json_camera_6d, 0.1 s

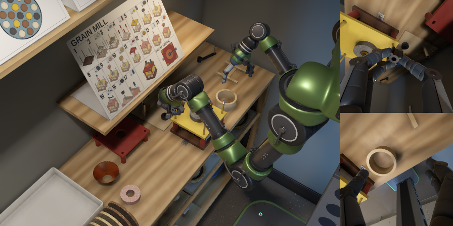R 292 -160 1844, -2 66 75, 91 -29 28, 108, tips 0 -63 146, 12 62 147, -12 62 147. L 7 -14 1645, 4 37 93, -98 -16 11, 5, tips 0 11 144, 12 -15 146, -12 -7 145. Base. Camera 1427, 1 -65 -76
{"right": {"position": [0.292, -0.160, 1.844], "rotation": [-0.404, -0.696, 0.594, 0.915, -0.292, 0.279], "gripper": 0.108, "thumb": [0.000, -0.063, 0.146], "index": [0.012, 0.062, 0.147], "middle": [-0.012, 0.062, 0.147]}, "left": {"position": [0.007, -0.014, 1.645], "rotation": [-0.192, 0.913, -0.360, -0.981, -0.162, 0.111], "gripper": 0.005, "thumb": [0.000, 0.011, 0.144], "index": [0.012, -0.015, 0.146], "middle": [-0.012, -0.007, 0.145]}, "base": [0.000, 0.000, 0.000]}

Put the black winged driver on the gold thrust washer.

{"right": {"position": [0.292, -0.160, 1.844], "rotation": [-0.404, -0.696, 0.594, 0.915, -0.292, 0.279], "gripper": 0.110, "thumb": [0.000, -0.064, 0.145], "index": [0.012, 0.063, 0.147], "middle": [-0.012, 0.063, 0.146]}, "left": {"position": [0.052, -0.056, 1.618], "rotation": [-0.407, 0.858, -0.313, -0.904, -0.330, 0.270], "gripper": 0.000, "thumb": [0.000, 0.003, 0.140], "index": [0.012, -0.003, 0.142], "middle": [-0.012, -0.004, 0.144]}, "base": [0.000, 0.000, 0.000]}
